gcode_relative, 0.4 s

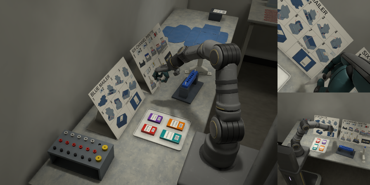R 426 -311 184, 2 1 -100, 100 -3 2, 4, tips 15 27 90, 15 50 91, 5 38 55. Base. Camera 104 736 991, 30 -72 -63, -92 -40 2

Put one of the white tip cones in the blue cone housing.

G91 G1 X-30.4 Y-87.5 Z0.7 A0.2 B-0.3 C-9.4 S0.0
M100 (thumb) 0.6 2.4 -1.2
M100 (index) -0.3 -2.4 -1.4
M100 (middle) 0.0 0.0 -1.3
